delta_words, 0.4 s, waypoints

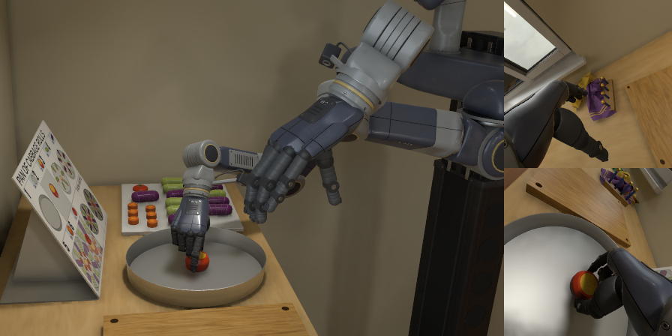R -89 646 1242, -1 100 0, -9 0 -100, 31, tips 15 16 124, 15 78 125, 6 45 62, -10 43 56, -22 42 51. L 70 289 724, 0 100 0, 91 0 42, 96, tips 15 12 123, 21 -106 124, 4 -106 125, -13 -107 122, -28 -104 102. Base. Camera 675, 2 32 95, 100 -5 0

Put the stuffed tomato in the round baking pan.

R up 10 open 7t500494500i500505500m500500501r500499500l501499500 L right 0 B500500500
